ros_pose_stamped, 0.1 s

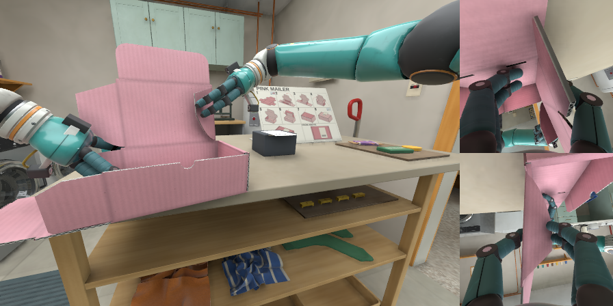R 595 -44 155, -20 83 -52, -98 -19 7, 34, tips 0 -24 146, 12 24 147, -12 32 147. L 551 100 32, 35 -69 -63, 93 19 31, 46, tips 0 33 146, 12 -29 145, -12 -31 147. Base. Head -13 15. Camera 192 -21 152, 95 -21 -25, -22 -98 0
right_pose: {position: {x: 0.5953, y: -0.0438, z: 0.1553}, orientation: {x: -0.663, y: 0.566, z: 0.397, w: 0.288}}
right_gripper: {position: 0.0345}
right_thumb: {thumb_x: 0.0000, thumb_y: -0.0239, thumb_z: 0.1457}
right_index: {index_x: 0.0115, index_y: 0.0236, index_z: 0.1466}
right_middle: {middle_x: -0.0115, middle_y: 0.0316, middle_z: 0.1465}
left_pose: {position: {x: 0.5510, y: 0.1003, z: 0.0323}, orientation: {x: 0.619, y: 0.657, z: -0.147, w: 0.405}}
left_gripper: {position: 0.0464}
left_thumb: {thumb_x: 0.0000, thumb_y: 0.0332, thumb_z: 0.1459}
left_index: {index_x: 0.0115, index_y: -0.0290, index_z: 0.1447}
left_middle: {middle_x: -0.0115, middle_y: -0.0315, middle_z: 0.1466}
base: {forward: 0.0000, left: 0.0000, turn_left: 0.000}
head: {pan: -0.219, tilt: 0.253}

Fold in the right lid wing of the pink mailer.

right_pose: {position: {x: 0.5974, y: -0.0391, z: 0.1543}, orientation: {x: -0.662, y: 0.567, z: 0.397, w: 0.287}}
right_gripper: {position: 0.0291}
right_thumb: {thumb_x: 0.0000, thumb_y: -0.0189, thumb_z: 0.1456}
right_index: {index_x: 0.0115, index_y: 0.0226, index_z: 0.1466}
right_middle: {middle_x: -0.0115, middle_y: 0.0322, middle_z: 0.1465}
left_pose: {position: {x: 0.5482, y: 0.1055, z: 0.0072}, orientation: {x: 0.628, y: 0.660, z: -0.138, w: 0.390}}
left_gripper: {position: 0.0644}
left_thumb: {thumb_x: 0.0000, thumb_y: 0.0333, thumb_z: 0.1456}
left_index: {index_x: 0.0115, index_y: -0.0648, index_z: 0.1464}
left_middle: {middle_x: -0.0115, middle_y: -0.0317, middle_z: 0.1466}
